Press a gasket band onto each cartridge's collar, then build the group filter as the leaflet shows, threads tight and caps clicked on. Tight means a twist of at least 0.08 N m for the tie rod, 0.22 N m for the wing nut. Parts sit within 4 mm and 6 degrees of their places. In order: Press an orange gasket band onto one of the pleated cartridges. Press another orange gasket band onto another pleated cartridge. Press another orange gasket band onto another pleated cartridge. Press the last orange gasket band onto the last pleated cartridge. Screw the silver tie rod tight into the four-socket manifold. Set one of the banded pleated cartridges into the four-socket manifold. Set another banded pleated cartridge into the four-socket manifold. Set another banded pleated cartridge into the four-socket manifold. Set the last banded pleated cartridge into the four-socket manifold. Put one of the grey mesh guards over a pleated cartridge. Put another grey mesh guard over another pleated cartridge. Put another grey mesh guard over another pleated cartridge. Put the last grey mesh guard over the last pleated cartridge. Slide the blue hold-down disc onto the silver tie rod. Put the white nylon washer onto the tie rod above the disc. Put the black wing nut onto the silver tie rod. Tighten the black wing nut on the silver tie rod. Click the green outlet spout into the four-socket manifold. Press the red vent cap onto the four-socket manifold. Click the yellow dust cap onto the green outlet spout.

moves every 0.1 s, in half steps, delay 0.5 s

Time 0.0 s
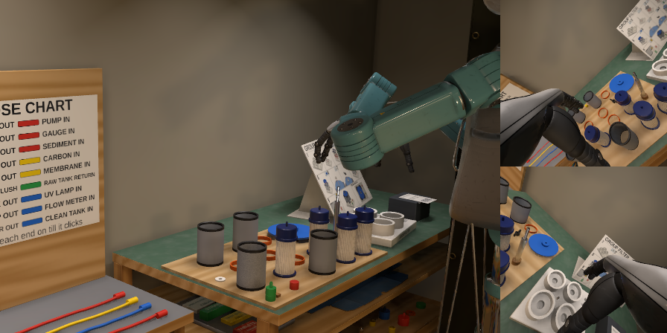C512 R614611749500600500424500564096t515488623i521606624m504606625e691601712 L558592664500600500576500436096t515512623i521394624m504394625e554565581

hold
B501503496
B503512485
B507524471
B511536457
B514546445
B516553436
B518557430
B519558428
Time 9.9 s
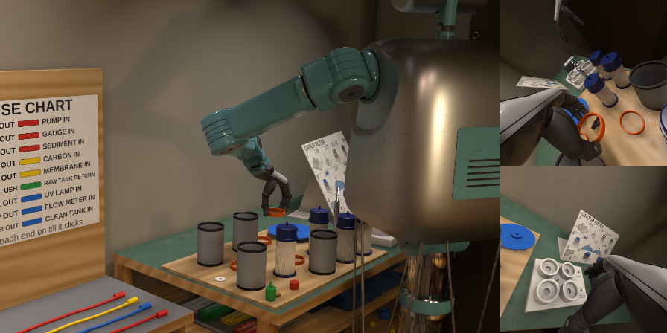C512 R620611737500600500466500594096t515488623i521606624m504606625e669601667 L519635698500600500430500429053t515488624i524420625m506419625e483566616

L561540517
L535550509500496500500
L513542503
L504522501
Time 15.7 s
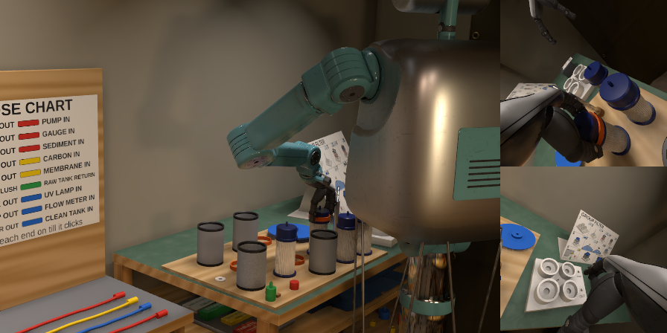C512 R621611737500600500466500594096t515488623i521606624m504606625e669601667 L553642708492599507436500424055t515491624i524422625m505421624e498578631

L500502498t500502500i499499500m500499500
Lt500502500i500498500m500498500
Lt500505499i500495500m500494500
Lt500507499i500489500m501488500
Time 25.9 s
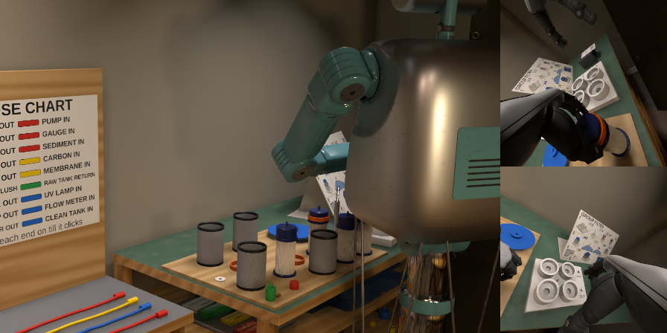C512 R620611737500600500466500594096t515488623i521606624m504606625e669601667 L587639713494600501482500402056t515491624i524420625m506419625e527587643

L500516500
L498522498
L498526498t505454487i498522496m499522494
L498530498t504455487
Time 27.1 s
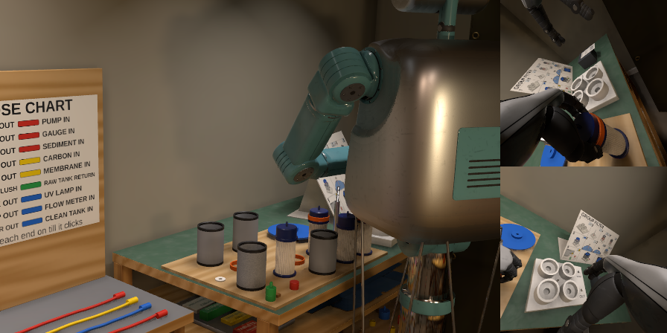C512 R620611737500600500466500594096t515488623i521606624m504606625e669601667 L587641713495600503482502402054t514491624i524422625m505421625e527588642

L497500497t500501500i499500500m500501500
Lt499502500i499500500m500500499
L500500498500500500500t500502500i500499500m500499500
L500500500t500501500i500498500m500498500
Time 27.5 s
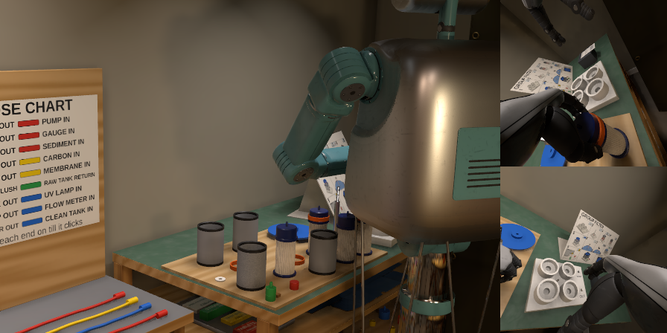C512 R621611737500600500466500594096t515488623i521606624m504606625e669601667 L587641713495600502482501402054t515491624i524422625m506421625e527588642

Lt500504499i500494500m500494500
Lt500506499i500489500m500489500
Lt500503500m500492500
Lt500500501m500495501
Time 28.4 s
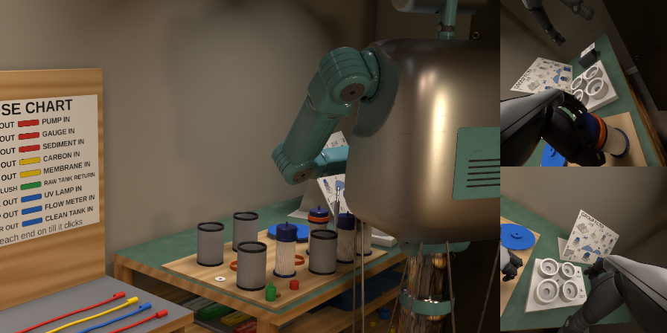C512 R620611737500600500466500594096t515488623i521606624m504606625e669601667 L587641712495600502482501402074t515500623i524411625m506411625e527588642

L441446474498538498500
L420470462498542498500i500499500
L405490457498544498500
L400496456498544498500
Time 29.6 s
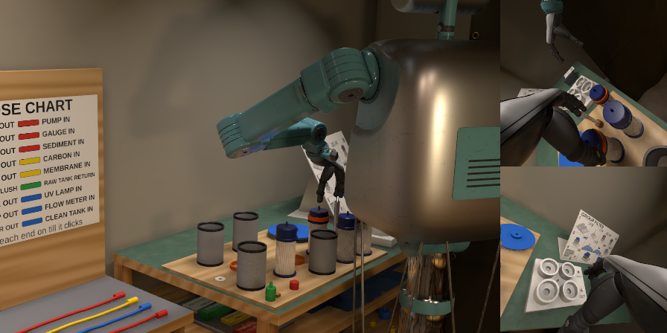C512 R620611737500600500466500594096t515488623i521606624m504606625e669601667 L555624698496600502431499427077t515499624i524408625m506407626e490570628

L491606496498544500500
L498602500500542500500
L500582500500534500500e546534541
L500558500500524500500
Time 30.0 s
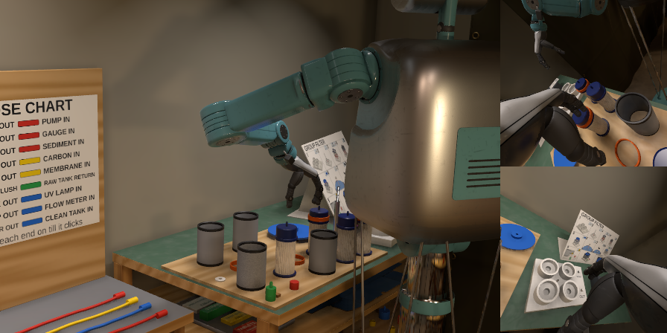C512 R620611737500600500466500594096t515488623i521606624m504606625e669601667 L537628690499600502413500451077t515499624i524408625m506407626e483563619

L498530500500512502500
hold
hold
L500500500
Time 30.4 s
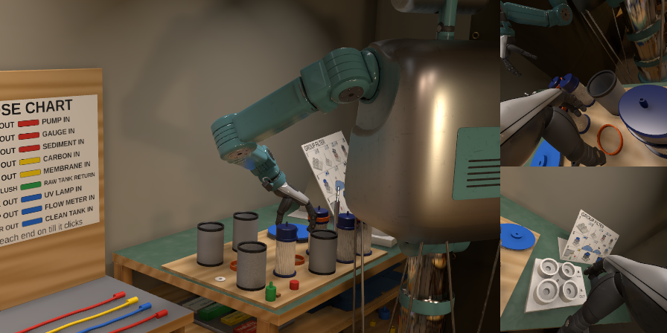C512 R620611737500600500466500594096t515488623i521606624m504606625e669601667 L533649689500600500402500480077t515499624i524408625m506407626e490573625

hold
hold
L500522500
L500542502
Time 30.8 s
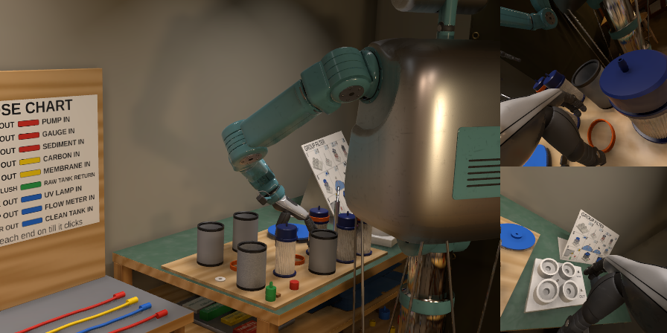C512 R620611737500600500466500594096t515488623i521606624m504606625e669601667 L533657688501600500400501491077t515499624i524408625m506407626e495576629

L502552502
L502546500
L500528500
hold
hold
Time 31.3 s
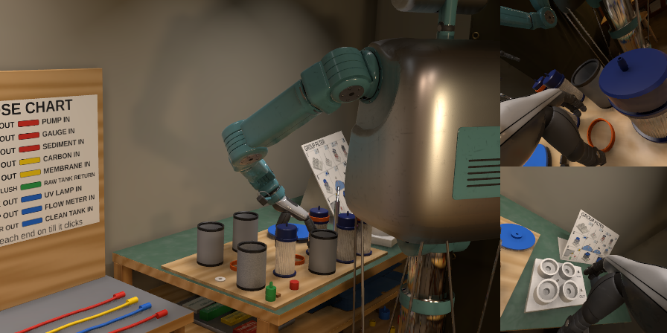C512 R620611737500600500466500594096t515488623i521606624m504606625e669601667 L533657688500600500400500491077t515499624i524408625m506407626e496576629

Lt500497500i500504500m500503500
Lt500495500i500506500m500505500
Lt500495500i500506500
Lt500495500i500506500m500505500
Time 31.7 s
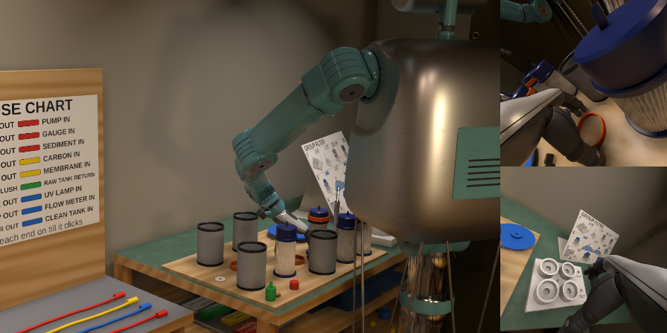C512 R620611737500600500466500594096t515488623i521606624m504606625e669601667 L534667688500600500400500491077t515499624i524408625m506407626e502581631

Lt500495500m500505500
Lt500499500i500501500m500501500
Lt500496500i500503500m500502499
Lt500499500i500501500m500501500
Lt500496500i500503500m500503500
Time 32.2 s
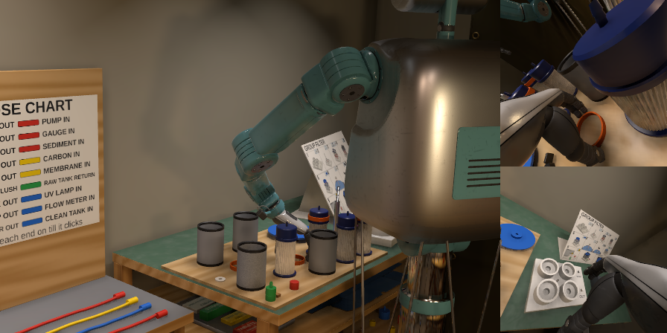C512 R620611737500600500466500594096t515488623i521606624m504606625e669601667 L533667689500600500400500491068t515495624i524413625m506411626e502581631

hold
Lt500496500i500503500m500502500
Lm500502500
hold
Li500502500
hold
Lm500501500
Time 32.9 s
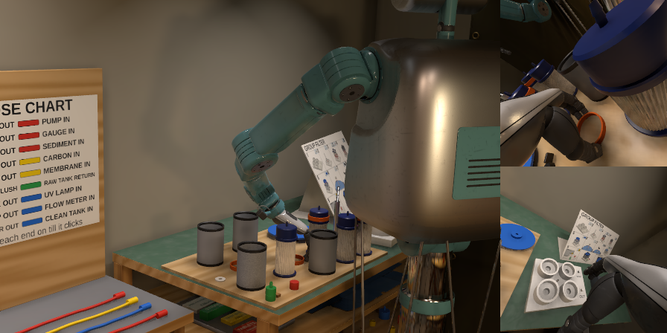C512 R620611737500600500466500594096t515488623i521606624m504606625e669601667 L533667689500600500400500491058t515490624i524418625m506417625e502581631

R505494505505498503500 L500488500
R516482515513496505500 L500464500
R530470526525494511500 L500432500
R543458538536490517500 L504408499i500501500e450454486
R551450544544490521500 L511396504
R553446548545488521500 L526394505
R554450550545488521500 L545402511500490498500
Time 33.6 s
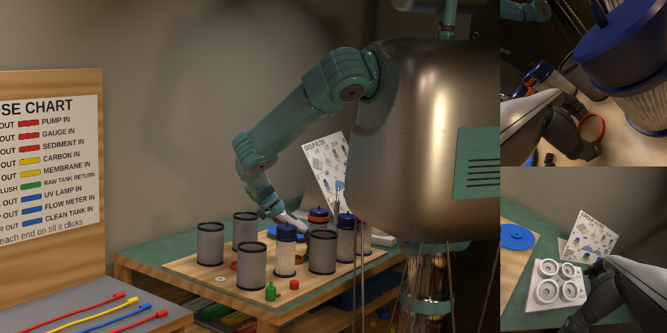C512 R620611737500600500466500594096t515488623i521606624m504606625e669601667 L533667689500600500400500491053t515488624i524420625m506419625e501580631

R551452548544488521500 L565414515500470498500
R546458541539490518500 L582434517498452500500t500501500i500497500m500498500
R535468531530494514500 L594450518498442500500t500499500i500501500m500501500
R521482520518496508500 L603462522500438498500t500501500i500497500m500498500
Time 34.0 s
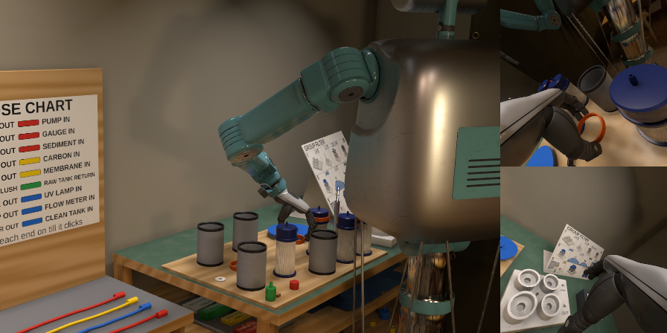C512 R628603746488596524462473588096t515488623i521606624m504606625e679601662 L534649689500600501400500491053t515488624i524420625m506419625e492572628

R508492508507498505500 L607470522500438498500t500499500i500502500m500501500
L607474522500438498500
R500500500 L608474524502438498500
L608474524502438500500
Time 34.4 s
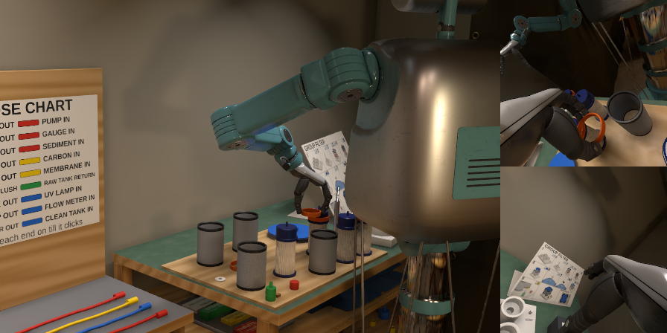C512 R638592756472582550460443572096t515488623i521606624m504606625e691598658 L547631691499600500404499473053t515488624i524420625m506419625e488566628

L606474524500438500500
L593476521502444500500e601534548
L571482515502456500500
L543490509500472500500
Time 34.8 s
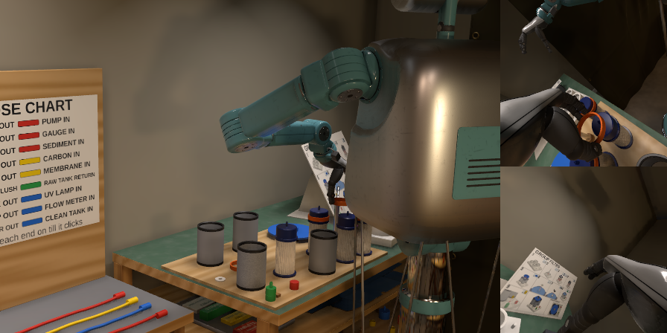C512 R641589759468577555462436567096t515488623i521606624m504606625e694597657 L568624696499600499424499435054t515488624i524419625m506419625e495570635

L517496504t500501500i499497500m500498500
Lt500499500i499501500m500501500
Lt500501500i500497500m500498500
Lt500499500i500503500m500501500
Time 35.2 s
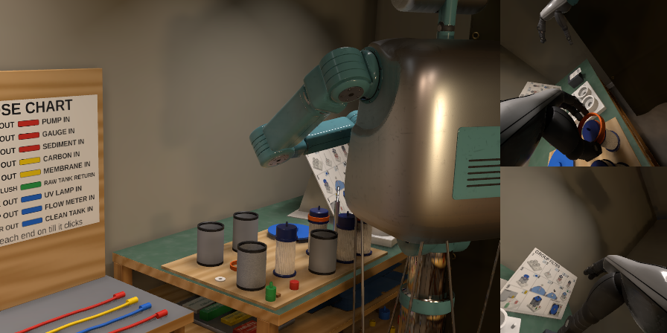C512 R641589759468577555462436567096t515488623i521606624m504606625e694597657 L590619701500600500458500409053t515488624i524420625m506419625e515579645

B500500501
Li500503500 B500500510
B500501527
B500501545
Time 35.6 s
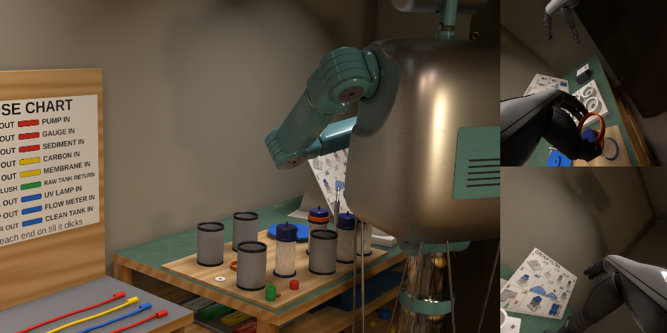C512 R641589759468577555462436567096t515488623i521606624m504606625e694597657 L596617702500600500470500405054t515488624i524419625m506419625e522581648

B499502556
B499502559
Lt500501500i500497500m500498500 B499502555
Lt500499500i500501500m500501500 B500502545
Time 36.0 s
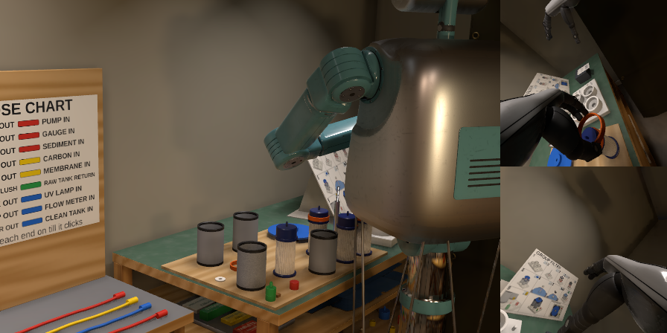C512 R638589760467577555460436566096t515488623i521606624m504606625e694597658 L594617701500600500472500404053t515488624i524421625m506419625e522581647

Lt500501500i500497500m500498500 B500501529
hold
Lt500499500i500502500m500501500
Lt501500500i500499500m500499500
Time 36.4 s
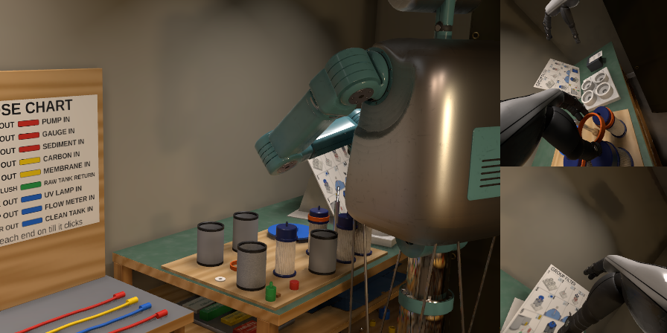C512 R615589762459577549451436559096t515488623i521606624m504606625e684597670 L580617698500600500486500401053t515488624i524421625m506419625e516581632

Lt500498500i500503500m500502500
hold
hold
hold
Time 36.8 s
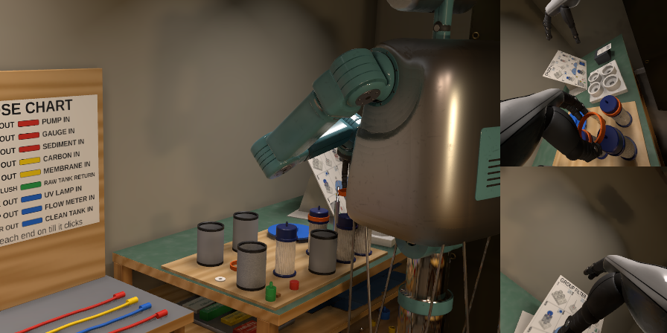C512 R600589762455577545446436555096t515488623i521606624m504606625e678597677 L571617695500600500495500400056t515489624i524418625m506418625e514581623

L498528500
L496558499
L497574497i500501500
L500568498
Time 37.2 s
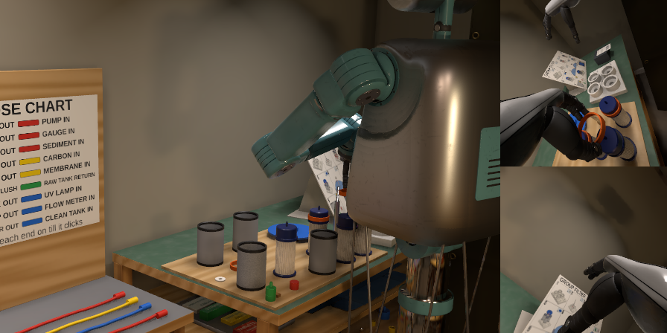C512 R600589762455577545446436555096t515488623i521606624m504606625e678597677 L571617695500600500495500400054t515488624i524420626m506419626e514581624

L500544500
L500518500
L500502500
hold
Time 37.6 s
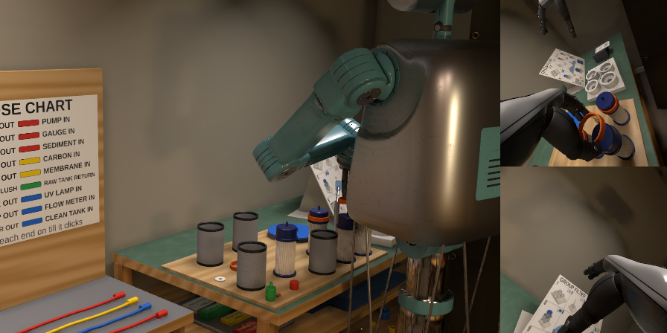C512 R600589762455577545446436555096t515488623i521606624m504606625e678597677 L571625695500600500495500400053t515488624i524420626m506419626e515583622

hold
hold
hold
L502500502502498510500
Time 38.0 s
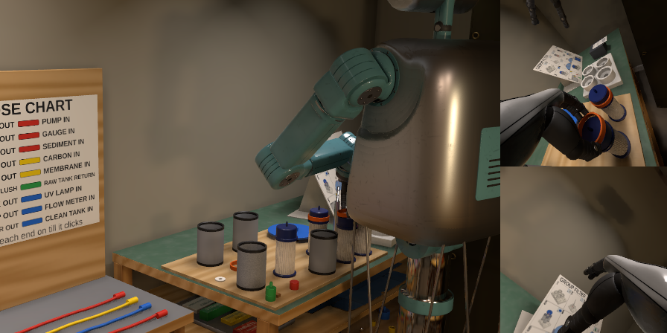C512 R600589762455577545446436555096t515488623i521606624m504606625e678597677 L571633695500600500495500400053t515488624i524420626m506419626e516586619

L504500501503498516500
L504502501503500514500
L500506500
L500510500
L500514500
L500510500
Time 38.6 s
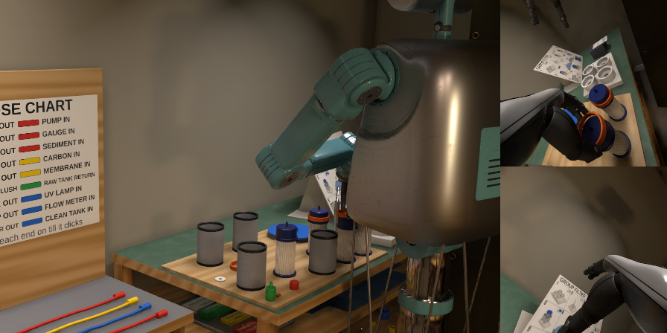C512 R600589762455577545446436555096t515488623i521606624m504606625e678597677 L571633695498600500495500400056t515490624i524419626m506418626e517586620

hold
hold
hold
hold
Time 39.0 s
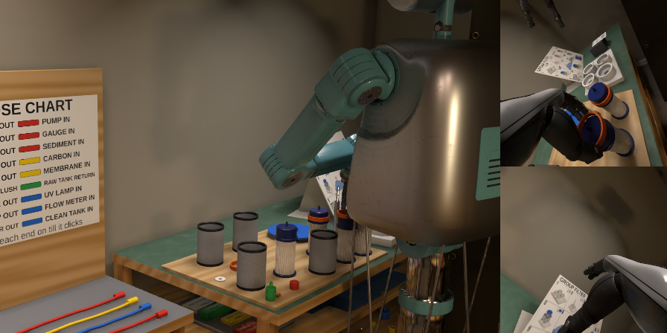C512 R600589762455577545446436555096t515488623i521606624m504606625e678597677 L571634695492600502495501400058t514491624i524418626m506418626e519587621

L500506500500500502500t502491500i499505500m500503500
L500514500501500504500t502488499i499507499m500505499
L500520500501500504500
L500520500t501484499i499509499m500507499e502500502
L500514500t502471495i498515498m500513497
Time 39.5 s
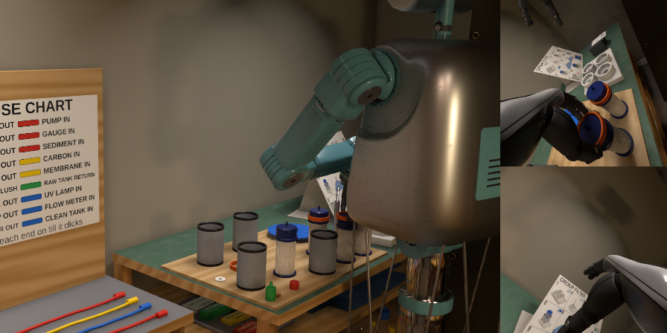C512 R600589762455577545446436555096t515488623i521606624m504606625e678597677 L571635695492600502495501400058t514491624i524418626m506418626e519587620

L500508500t503457489i498522496m500520495
L500506500t504453486i498525495m500521493
L500504500
L500508500i497525495
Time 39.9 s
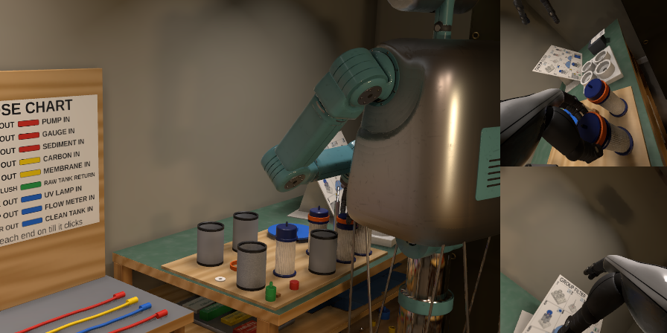C512 R600589762455577545446436555096t515488623i521606624m504606625e678597677 L571638695490599502495502400057t516491624i524419625m506419625e520588620

L500514500
L500518498m500521494
L500522498t504455486i497524495
L500528498t505456488i498523496m500520495
